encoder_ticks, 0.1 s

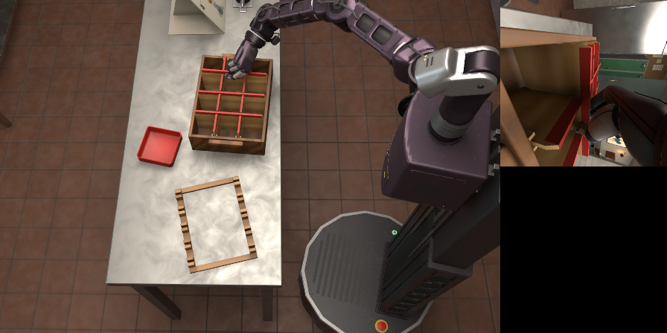R joints 73 49 -116 46 5 57 7, 586 -308 104, 71 22 -67, -25 97 5, 0, tips 13 33 104, 20 45 105, 5 44 105, -8 36 47, -18 35 43. Torso joints 795. Base. Camera 261 528 1370, 14 -40 -91, -97 -25 -4
2884,2609,725,2568,2103,2697,2125,0,13,33,104,20,45,105,5,44,105,-8,36,47,-18,35,43,795,0,0,2048

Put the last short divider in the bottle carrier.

2863,2597,734,2543,2109,2704,2113,0,17,66,84,15,23,92,4,26,94,-9,36,47,-18,34,44,795,0,0,2048
